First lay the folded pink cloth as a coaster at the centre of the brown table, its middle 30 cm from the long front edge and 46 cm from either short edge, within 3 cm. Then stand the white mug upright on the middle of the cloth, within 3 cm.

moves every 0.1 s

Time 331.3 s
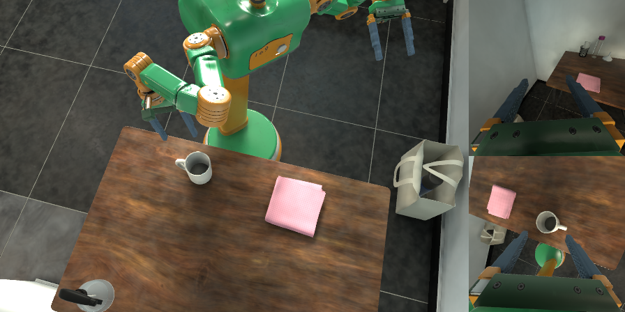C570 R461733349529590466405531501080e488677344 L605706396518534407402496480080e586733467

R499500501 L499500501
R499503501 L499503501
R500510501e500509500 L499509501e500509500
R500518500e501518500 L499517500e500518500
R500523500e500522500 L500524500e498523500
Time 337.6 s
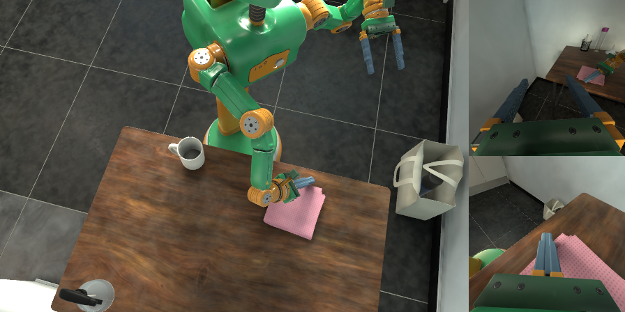C570 R562780333575556535542500409000e513718354 L605722397517534407402496480080e586750467

R499501473499517501500
R499501472500519501500
R497501472500519501500
R495501472499519501500
R494502472499519501500
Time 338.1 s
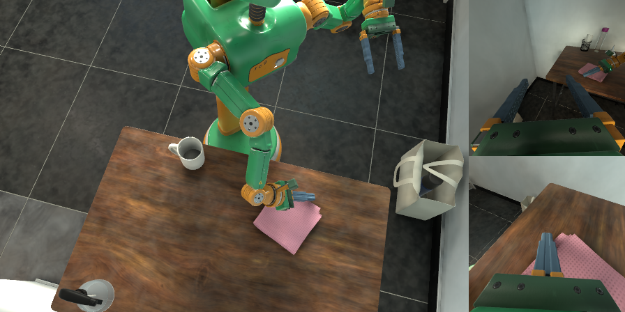C570 R562780320581557512514501401000e513716354 L605722397517534407402496480080e586750467

R492502473500519501500
R490502473500519501500
R488502473500519501500
R486502474499518502500
R485502475500517501500
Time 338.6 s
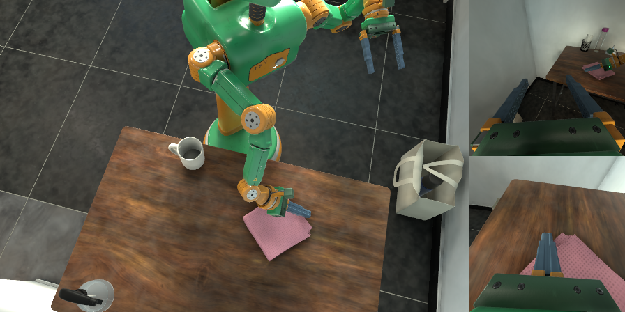C570 R557780305579558481477500403000e514713354 L605722397517534407402495480080e586750467

R486502478500516501500
R491502487500510501500
R496502496
hold
hold
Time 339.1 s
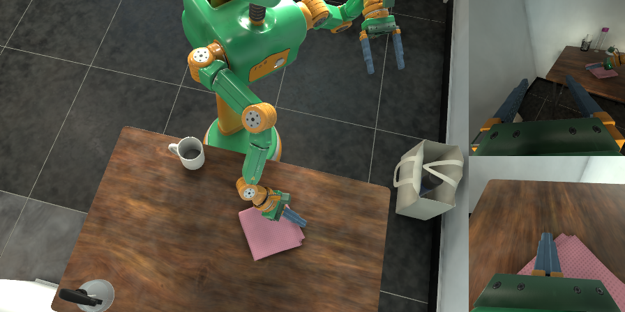C570 R554780299576558470463500407000e515713355 L605722397517534407402496480080e586750467

R499502508500499500500
R499502517500497500500
R498501523500495500500
R495499522500495500500
R488499512e498494499
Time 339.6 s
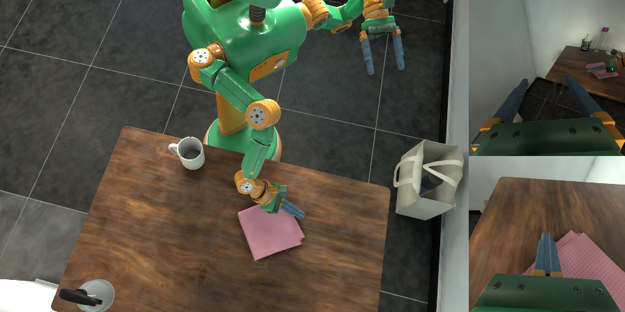C570 R553781306577558473467500406000e517711357 L605722396517534408402496480080e586750467

R482499500501500500500
R477500492501503500500
R473500489500505500500
R471501489500506501500
R471501489500507500500
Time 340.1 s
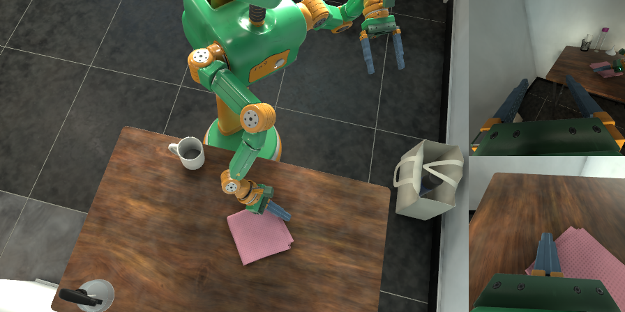C570 R542780303575558470463500407000e513710353 L605722397517534407402495480080e586750467

R476501490500506500500
R481502492500505500500
R488502495
hold
hold
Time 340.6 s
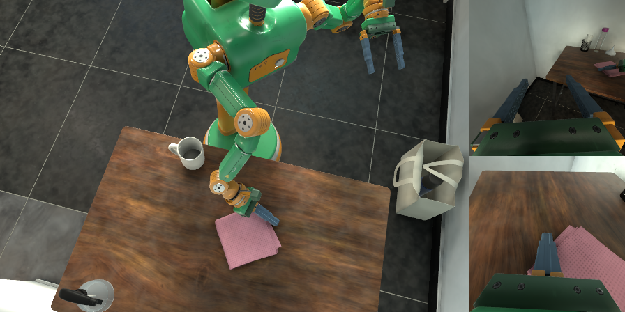C570 R533780299573558464456500410000e510711351 L605722397517534407402495480080e586750467

hold
R491501495501502501500
R483501490501504501500
R477502486500506500500
R475502485500507500500e492506494
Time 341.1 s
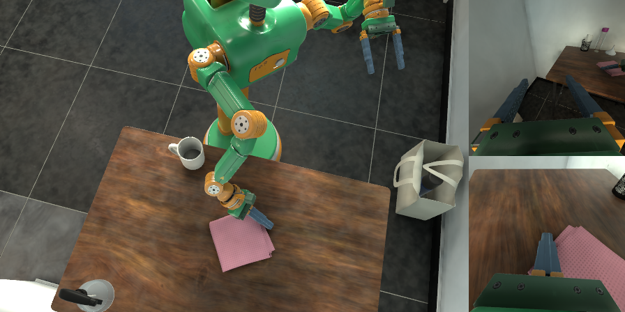C570 R527780295571558460451500413000e507712349 L605722397517534407402495480080e586750467

R476502486500506500500e492507496
R480500488500505501500
R493491495500503501500
R505483501
R506486503
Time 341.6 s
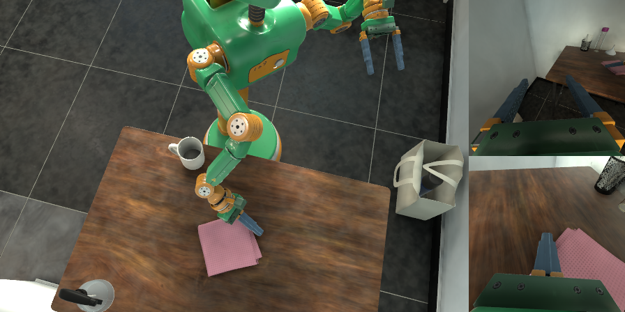C570 R520778291568559456445500416000e506710348 L605722396517534408402496480080e586750467

R502494502
hold
hold
hold
hold
